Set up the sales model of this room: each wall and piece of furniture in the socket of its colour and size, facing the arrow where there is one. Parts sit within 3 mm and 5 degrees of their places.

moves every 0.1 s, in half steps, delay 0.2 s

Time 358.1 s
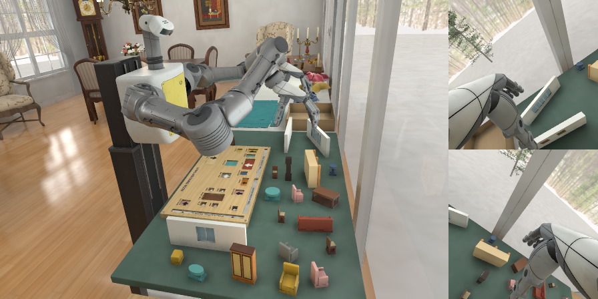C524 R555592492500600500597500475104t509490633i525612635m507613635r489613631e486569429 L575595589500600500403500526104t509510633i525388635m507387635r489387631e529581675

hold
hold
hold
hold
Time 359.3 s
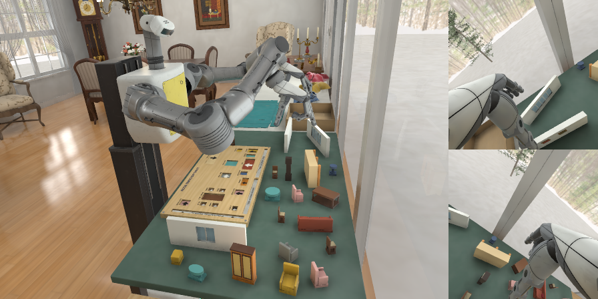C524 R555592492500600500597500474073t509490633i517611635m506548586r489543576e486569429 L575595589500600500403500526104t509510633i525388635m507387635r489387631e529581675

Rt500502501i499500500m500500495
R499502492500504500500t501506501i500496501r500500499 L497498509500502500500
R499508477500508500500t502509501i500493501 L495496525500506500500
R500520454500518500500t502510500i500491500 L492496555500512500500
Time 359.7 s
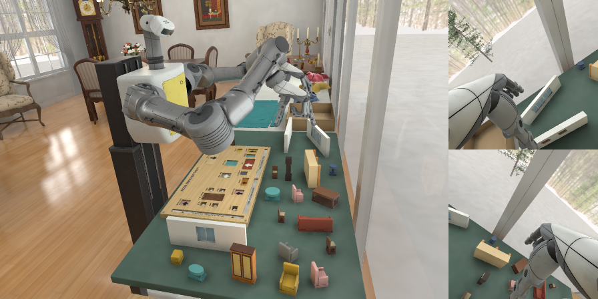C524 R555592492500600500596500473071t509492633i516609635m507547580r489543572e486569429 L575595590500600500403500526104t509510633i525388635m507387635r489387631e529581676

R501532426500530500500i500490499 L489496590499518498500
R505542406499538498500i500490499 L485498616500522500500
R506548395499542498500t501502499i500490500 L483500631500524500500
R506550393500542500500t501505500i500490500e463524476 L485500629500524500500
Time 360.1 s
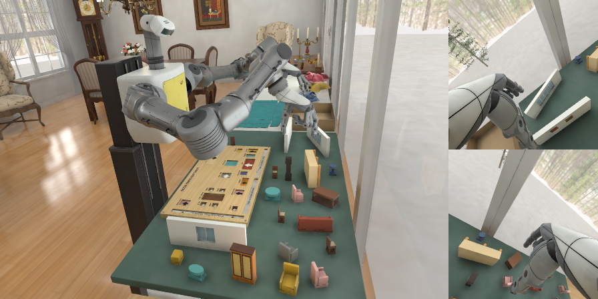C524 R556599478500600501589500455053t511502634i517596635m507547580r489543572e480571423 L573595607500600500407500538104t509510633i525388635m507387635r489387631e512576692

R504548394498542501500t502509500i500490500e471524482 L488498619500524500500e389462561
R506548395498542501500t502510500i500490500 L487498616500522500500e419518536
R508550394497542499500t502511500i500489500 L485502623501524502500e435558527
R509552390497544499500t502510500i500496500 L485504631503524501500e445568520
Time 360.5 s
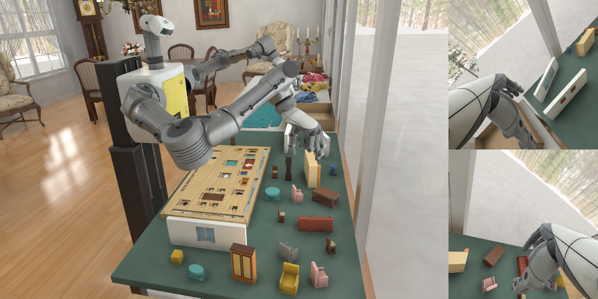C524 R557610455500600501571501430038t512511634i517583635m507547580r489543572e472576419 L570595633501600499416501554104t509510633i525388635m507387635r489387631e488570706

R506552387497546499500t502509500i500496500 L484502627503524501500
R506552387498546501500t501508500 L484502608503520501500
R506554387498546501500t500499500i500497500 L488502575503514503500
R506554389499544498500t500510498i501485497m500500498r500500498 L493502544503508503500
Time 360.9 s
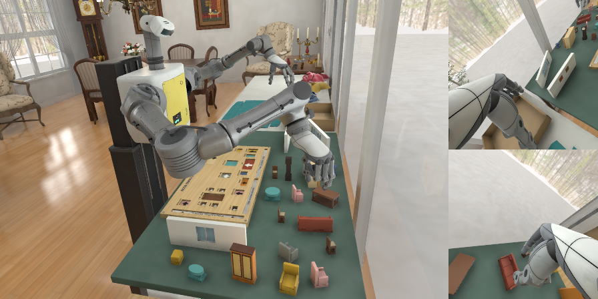C524 R560622429499600501541501409022t514523634i517576635m507547580r489543572e469579417 L567595661502600499427502569104t509510633i525388635m506387635r489387631e477582709

R505552398499540498500t500501500i499499500m500500501r500500499 L495502518
R504548415497534499500t500501500i500501500m500500501
R502538447497522499500t500499501i499507501m500500501r500500501
R500526473497510499500
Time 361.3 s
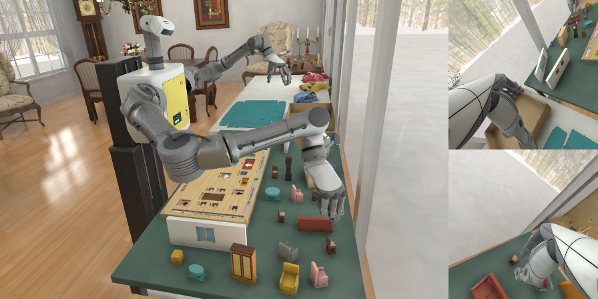C524 R561633409500600501515501401019t514525634i517573635m507547581r489543571e470583419 L567595665500600500429500570104t509510633i525388635m507387635r489387631e476584710

R499510492497504499500
hold
R500498500
hold
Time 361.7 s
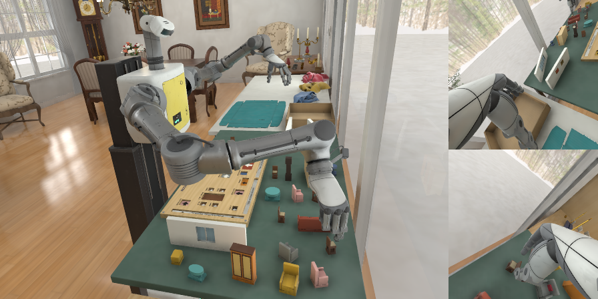C524 R561636407500600500512500401019t515526634i516575635m507547580r489543571e471584419 L567596665500600500429500570104t509510633i525388635m507387635r489387631e477584710

hold
hold
R496498501 L496496499
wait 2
R497498499
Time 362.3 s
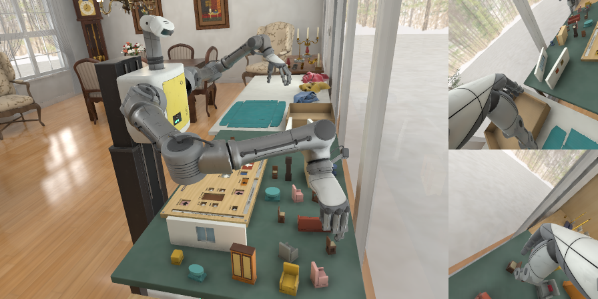C524 R561636407500600500512500401019t515526634i516575635m507547580r489543571e471584419 L567595665500600500429500570104t509510633i525388635m507387635r489387631e477584710

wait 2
R498512501
R498532501
R498544501500502500500e503532510
R498544501
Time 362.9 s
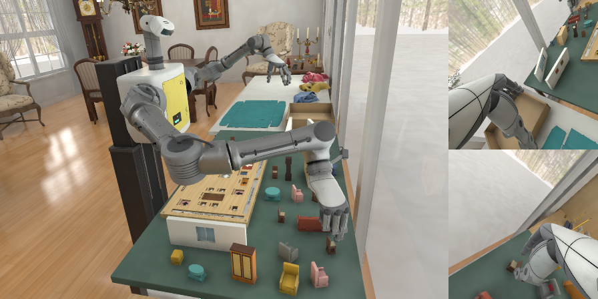C524 R561639407500600500512500401019t515526634i516575635m507547580r489543571e471585420 L567595665500600500429500570104t509510633i525388635m507387635r489387631e477584710

R497530499
hold
hold
hold
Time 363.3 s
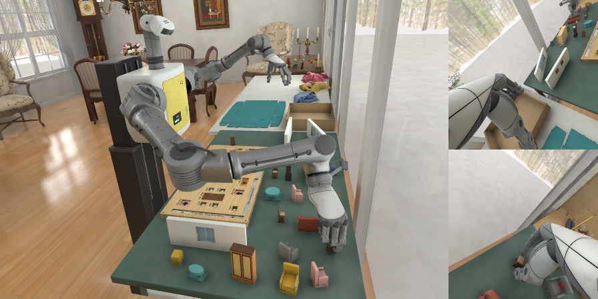C524 R561645407500600500511500401019t515526634i516575635m507547580r489543571e471590421 L567595665500600500429500570104t509510633i525388635m506387635r489387631e476583710

Rt500502500
Rt501505500i500497500
Rt501505500
Rt501505500i500496500
Rt501504500i500496500
Ri500496500
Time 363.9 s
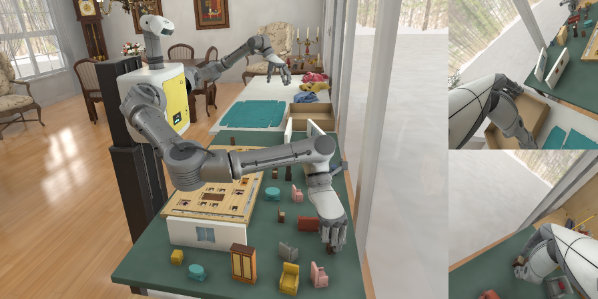C524 R561645407500600500511500401012t515531634i517572635m507547580r489543571e471590421 L567595665500600500429500570104t509510633i525388635m506387635r489387631e477583710

Rt501503500i500496500
Rt501503500i500496500
Rt501504500i500498500
Rt500507498i501492498m500500499r500500499
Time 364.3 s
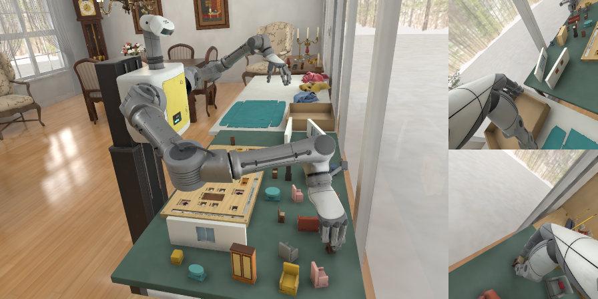C524 R561645407500600500511500401007t516534634i517569635m507547580r489543571e471590421 L567595665500600500429500570104t509510633i525388635m507387635r489387631e477583710

Rt502517494i503482494m500500497r500500497
Rt503526489i505473488m500500496
Rt502526489r500500497
R496486501t503526490i505473489m500500497r500500497
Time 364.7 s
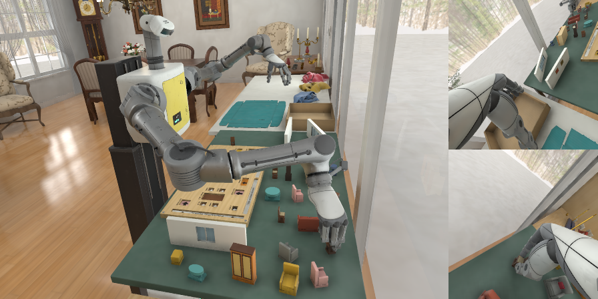C524 R561645407500600500511500401004t516536634i517567635m507547578r489543569e471590421 L567595665500600500429500570104t509510633i525388635m507387635r489387631e477583710

R493478504501502502500t501519492i503481492m500500497r500500497
R479456519500514500500t501518493m500500497r500500497e500466494
R456436539500528500500t501520492i503483492m500500497r500501497e501438489 L497496499
R434432561500542500500t501520491m500500497r500501497e503422491
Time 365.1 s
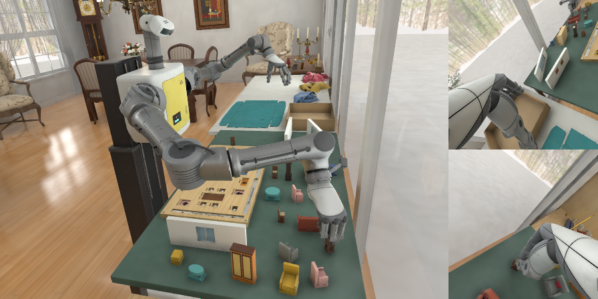C524 R561642408500600500509500400000t517543632i518558633m507547574r489543566e471586420 L567595665500600500429500570104t509510633i525388635m507387635r489387631e477583710

R420440576500554500500t502520491m500500497r500501497e507422496
R413454581501558502500t502520491m500500497r500501498e511432503
R413468581501558504500t501519491m500501497r500501498e515434508 Le504494499
R410482586503560503500t501519491r500502499e519428513
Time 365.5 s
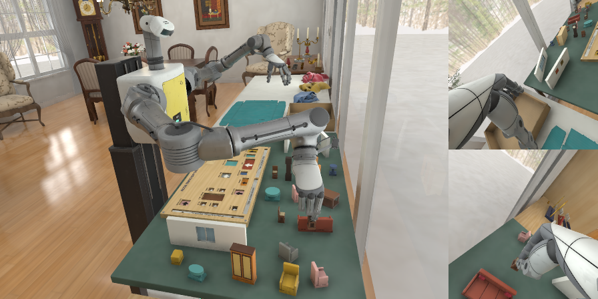C524 R544628424501600499472499404000t518543632i518559633m507547570r489545562e470570418 L567595665500600500429500570104t509510633i525388635m507387635r489387631e477584710

R405492589501564504500t501519491e514434512
R403498590501566504500t501519491e512456511
R403506590503566503500t501519491e513466513
R403512590504564505500t501519491i503482491e507464510
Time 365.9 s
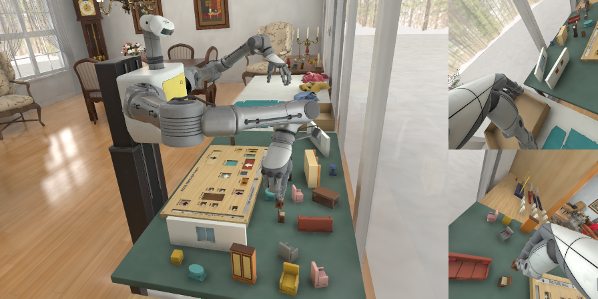C524 R527626440501600498437499422000t518543632i518559633m507548568r489547560e472557420 L567595665500600500429500570104t509510633i525388635m507387635r489387631e477583710

R402512593504564505500t501519491e506458511
R402510593503566503500t502519491e497474503
R402510593503566503500t501518492e487500492
R401512591503566503500t501518492e480520483
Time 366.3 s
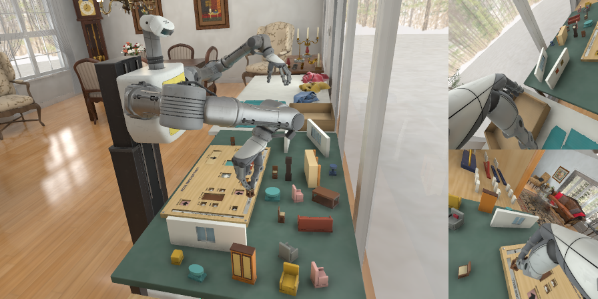C524 R507628460500600498409499459000t518544632i520559633m507548568r489547561e473550421 L567595665500600500429500570104t509510633i525388635m506387635r489387631e477583710

R403514590503566503500t501518492
R413522581505560503500t501518492
R425530568505550503500t501518492
R450536546504532501500t501518492
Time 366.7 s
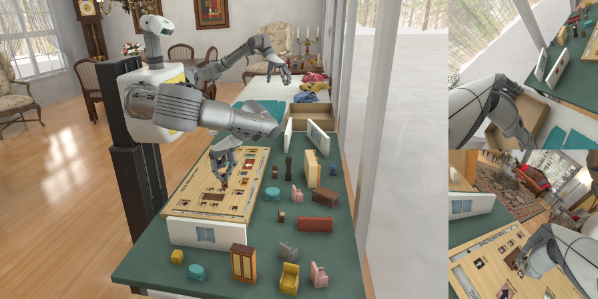C524 R485632481498600499400499510000t518544632i520559633m507548568r489547561e469554418 L567595665500600500429500570104t509510633i525388635m507387635r489387631e477583710

R474536523503516501500t501518492
R490524507t501518492
Rt501518492
Rt501518492
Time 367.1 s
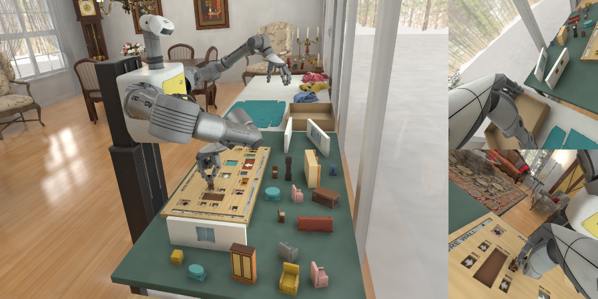C524 R478639488498600500403498524000t518544632i520559633m507548568r489547561e468559417 L567595665500600500429500570104t509510633i525388635m507387635r489387631e477583710

Rt501519492
R497500499502502499500t501519492
R499504503497516499500t501519491
R497508505494532500500t501519491
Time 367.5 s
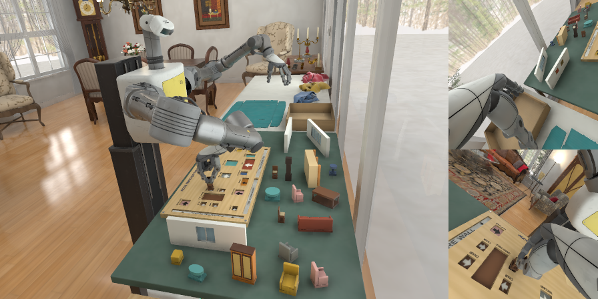C524 R478639488497600501403497525000t518544632i520559633m507548568r489547561e468559417 L567595665500600500429500570104t509510633i525388635m507387635r489387631e477583710

R497512505494528500500t501519491
R498516501t501519491
Rt501519492
R499516496t501519492
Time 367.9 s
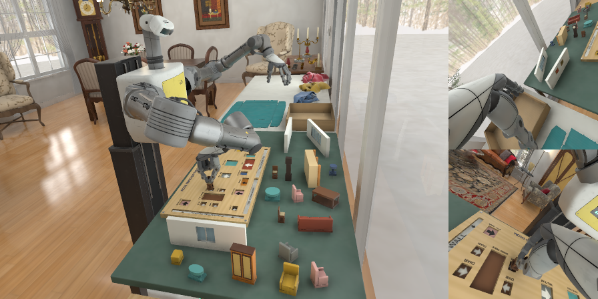C524 R478639489497600497409499540000t518544632i520559633m507548568r489547561e466559416 L567595665500600500429500570104t509510633i525388635m507387635r489387631e477583710

Rt501519492
Rt501519492
Rt501519492
Rt501519492
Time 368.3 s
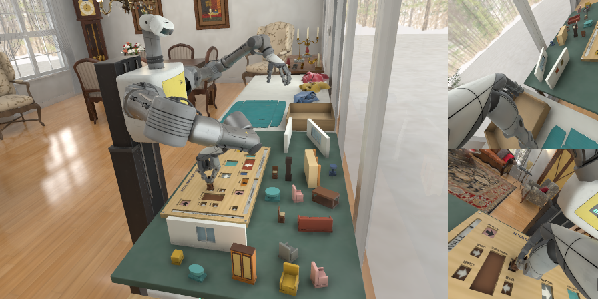C524 R478639489497600497409499541000t518544632i520558633m507548568r489547561e466559416 L567595665500600500429500570104t509510633i525388635m507387635r489387631e477583710

R497518499t501519492
Rt501519492
Rt501519492
R499518496t501519492
Rt501519492
Rt501519492
R499520496497500497500t501519492
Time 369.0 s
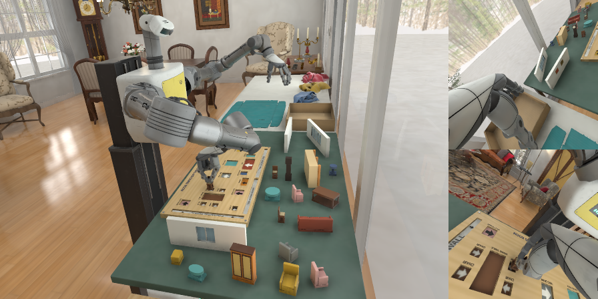C524 R478639489497600497409499541000t518543632i520558633m507548568r489547561e466559416 L567595665500600500429500570104t509510633i525388635m507387635r489387631e477583710

R499524496494500494500t501519492
R499528496494498496500t501519491
R500532494t501519491i501483492
Rt501519491
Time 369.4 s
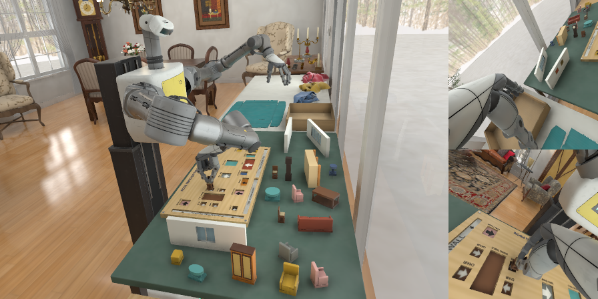C524 R478639489500600494408502540000t518543632i520558632m507548568r489547561e466559416 L566595665500600500429500570104t509510633i525388635m506387635r489387631e477583710

R502532493t502520492
Rt502521492
Rt502521491
Rt502521491
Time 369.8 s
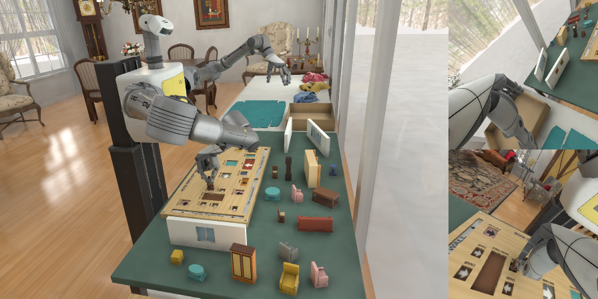C524 R478639489500600494408502540000t517542632i519557632m507548568r489547561e467559416 L566595665500600500429500570104t509510633i525388635m507387635r489387631e477583710

Rt502521491
R501530496t502521491
R501528496t502521491
Rt502521491
Rt502521491
R503526497t502521491
Rt502521491
Rt502521491
R501526496499500498500t502521491
R501526496497500497500t502521491
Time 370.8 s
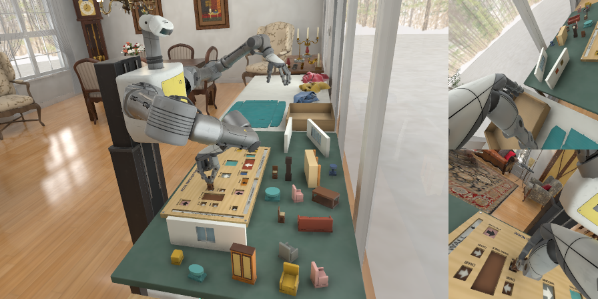C524 R478639489500600494408502540000t517542632i519557632m507548568r489547561e467559416 L566595665500600500429500570104t509510633i525388635m507387635r489387631e477583710

R501528496492500494500t502521491
R501528496489500493500t502521491
R503528495489500493500t502521491
R504528492492500494500t502521491
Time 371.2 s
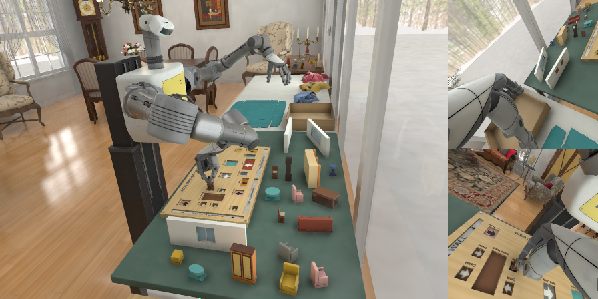C524 R478640489503599488409508540000t517542632i519557632m507548568r489547561e468558417 L566595665500600500429500570104t509510633i525388635m507387635r489387631e477583710

R503530491t502521491
R505534490t502521491
R505538490t502521491
Rt502521491
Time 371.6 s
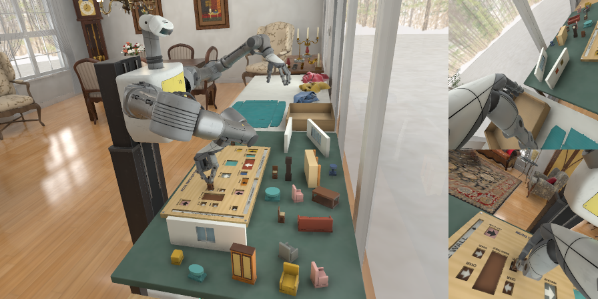C524 R478640489505599486409510539000t517541632i519557631m507548568r489547561e469557418 L566595665500600500429500570104t509510633i525388635m507387635r489387631e477583710

Rt502522491
Rt502522491
Rt502522491
Rt502522491
Rt502522491
R505536490t502522491
R505534490t502522491
Rt502522491
Rt502522491
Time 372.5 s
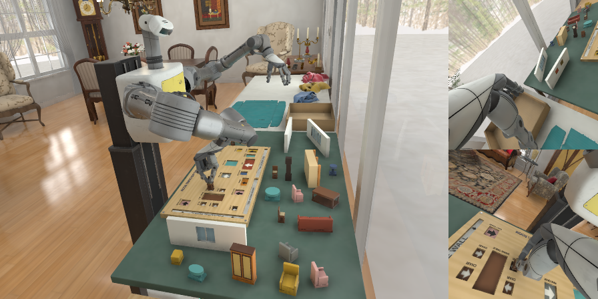C524 R478640489505599486409510540000t517541632i519557631m507548568r489547561e469557418 L566595665500600500429500570104t509510633i525388635m507387635r489387631e477583709

Rt502522491
Rt502522491
Rt502522491
Rt502522491
R505532490495500497500t502522491
R505532490490500495500t502522491
R504532492488500495500t502522491i502486495
R504532492488500495500t502522491
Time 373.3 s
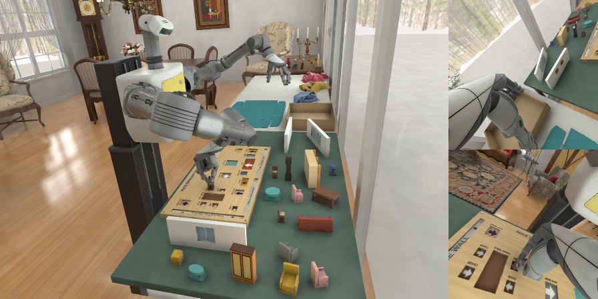C524 R478640488508598482409514539000t517540633i519555630m507548568r489547561e469557418 L566595665500600500429500570104t509510633i525388635m507387635r489387631e477583709

R504532492492498496500t502523491
R505534490495498497500t502523490
R506538492t502523490
R505540496t502521491i503487494
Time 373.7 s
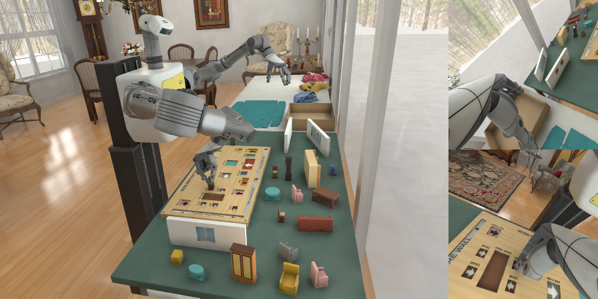C524 R478640488511597478409518538000t517541632i519554631m507548568r489547561e471556419 L566595665500600500429500570104t509510633i525388635m507387635r489387631e477583709

Rt501520492
Rt501519492
R499500498500500500500t501519493i496490495
Rt501518493i495491495
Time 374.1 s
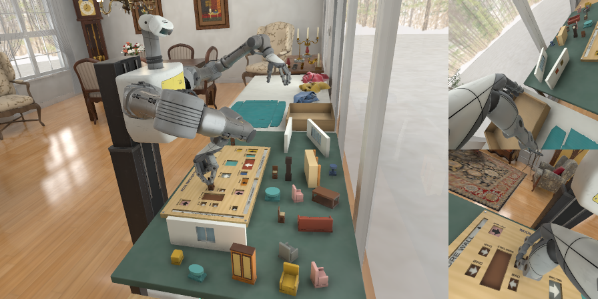C524 R478641487512597478410520538000t518544630i526552631m507548568r489547561e471556419 L567595665500600500429500570104t509510633i525388635m507387635r489387631e477583709

Rt501519492i497487493
Rt502520492i502485493
Rt501520492
R496496501t501518493i501488495
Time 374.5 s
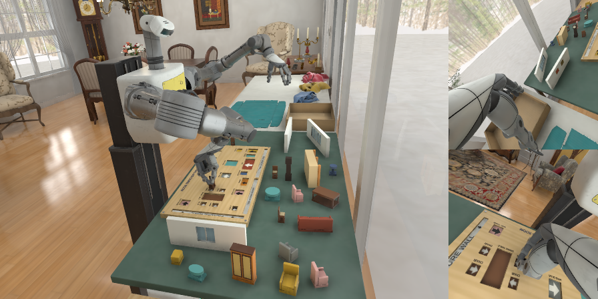C524 R479640487512597478410520538000t518544632i519554632m507548568r489547561e471556419 L567595665500600500429500570104t509510633i525388635m507387635r489387631e477583710

R497486499t499496502i499508504m500499512r500497511
R497474499t500499502i499505503
R497472499t500500502i499503503
R497484499t500503501i500497501
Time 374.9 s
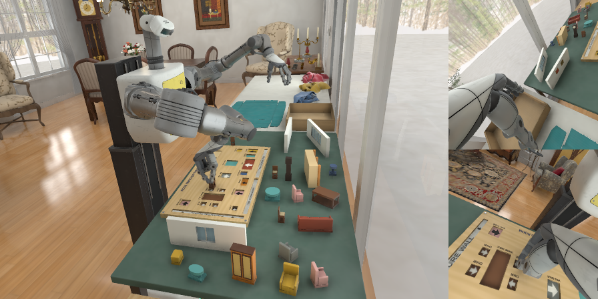C524 R478638487512597478410520538000t517542634i518559635m507547577r489544569e470554419 L567595665500600500429500570104t509510633i525388635m507387635r489387631e477583710

R499496498t501504500i501495500
Rt501510497i502489496r500500499
R497500499t502519493i503481492m500500497r500500497 L497498499
Rt502518493r500500497
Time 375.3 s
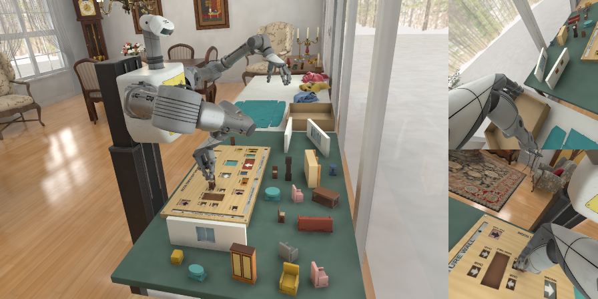C524 R478635487512597478410520538000t518545635i518556636m507547580r489544571e470553419 L567595665500600500429500570104t509510633i525388635m507387635r489387631e477583710

R497498499t503513495i503487495
R497490499t501505497i501495498
R497480499t498490499i499509500m500500502r500500502
R497474499t497480500i498519500m500500503r500500503
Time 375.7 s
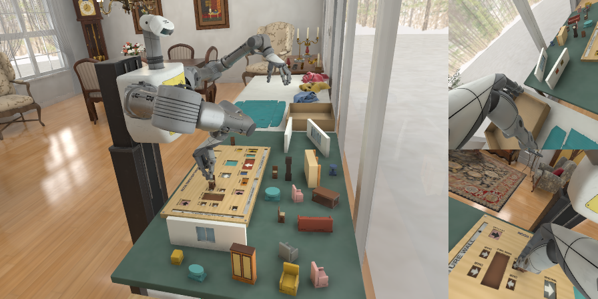C524 R478634487512597478410520538000t518545634i518557636m507547577r489544568e469553419 L567595665500600500429500570104t509510633i525388635m506387635r489387631e477583710

R497476499500502500500t497481500
R498486501503512501500t498488500i499512500
R501494504505524503500t499496500
R502496506507542502500
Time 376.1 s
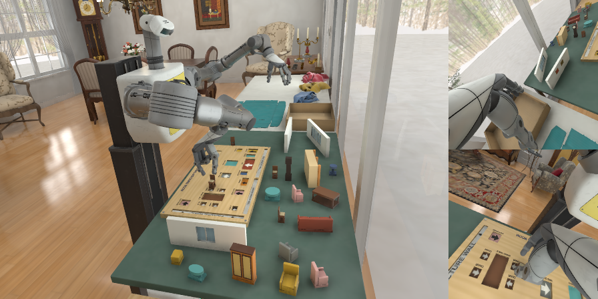C524 R478630487511597478411519541019t515526634i517575636m507547580r489544571e467550418 L567595665500600500429500570104t509510633i525388635m506387635r489387631e477583710

R502496508509556501500t500501500
R503496510513564500500t500501500
R502496508513566500500
R502494508512566498500e431494480
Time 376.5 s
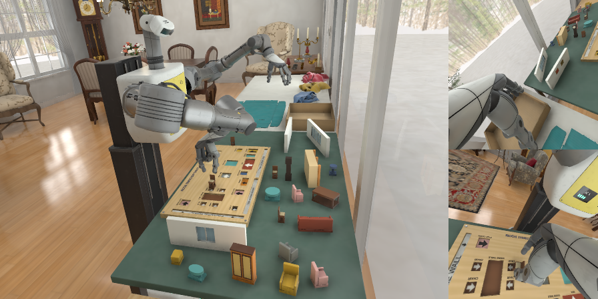C524 R479629490501598482432514572020t515526634i516576636m507547580r489544571e458551414 L567595665500600500429500570104t509510633i525388635m507387635r489387631e477583710

R503494510514566498500e424490480 L497498499
R503494510513566496500
R501496508513566494500
R501496508510564493500
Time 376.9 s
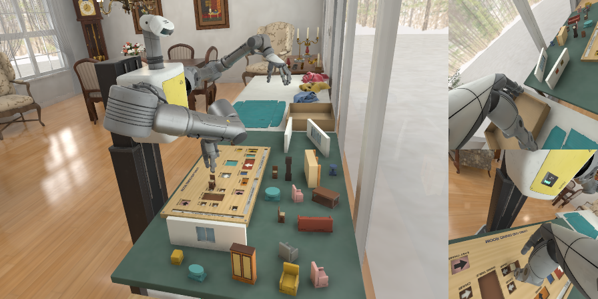C524 R480628492496600492481507598020t515526634i516576636m507547580r489544571e442549410 L567595665500600500429500570104t509510633i525388635m507387635r489387631e477583710

R499494509510562491500
R498494507508550491500
R497496505504534494500
R499498503503516497500
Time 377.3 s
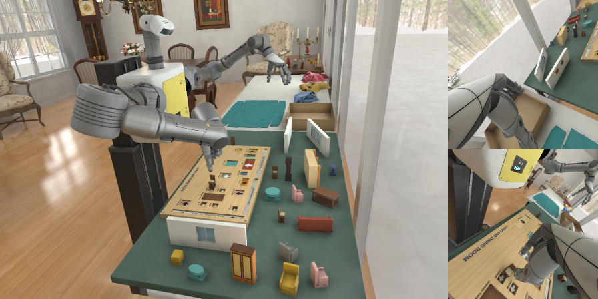C524 R480627494499600499522501598020t515526634i516576636m507547580r489544571e428547409 L567595665500600500429500570104t509510633i525388635m507387635r489387631e477583710

hold
Rt500501500
R497500499500500500500
hold
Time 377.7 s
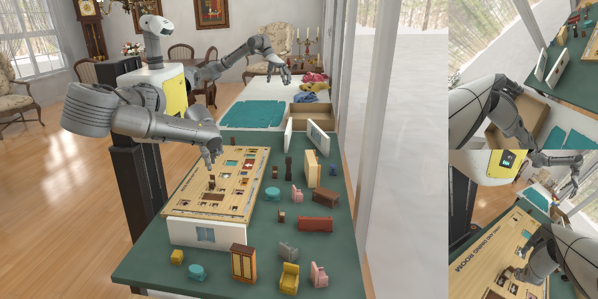C524 R481627494500600500526500597019t515527634i516576636m507547580r489544571e425547409 L567595665500600500429500570104t509510633i525388635m507387635r489387631e477583710

R497502499500502500500t500499500
R496510493500508500500
R496518487500514500500
R494522483500518500500
R494522483499518498500
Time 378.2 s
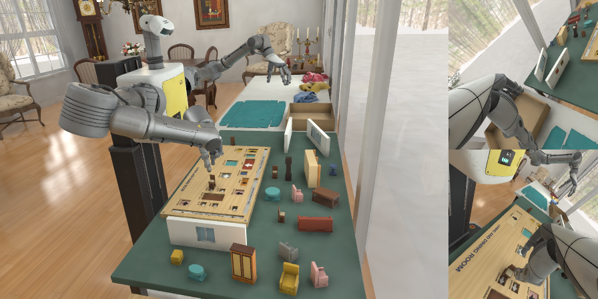C524 R480629493500600500533500594020t515526634i516576636m507547580r489544571e423547409 L567595665500600500429500570104t509510633i525388635m507387635r489387631e477583710

R496514489499512498500
R497506497500504500500
hold
hold
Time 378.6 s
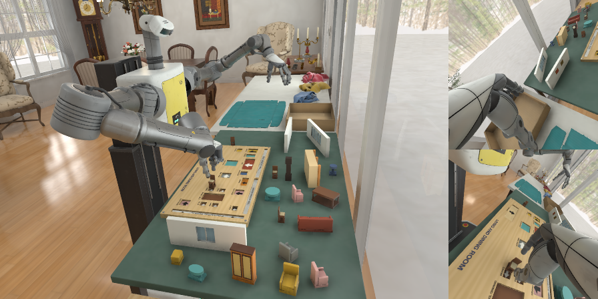C524 R480632491500600500539500592020t515526634i516576636m507547580r489544571e421547409 L567595665500600500429500570104t509510633i525388635m507387635r489387631e477583710

R498518501
R498536501
R499544498
R497540499500498500500
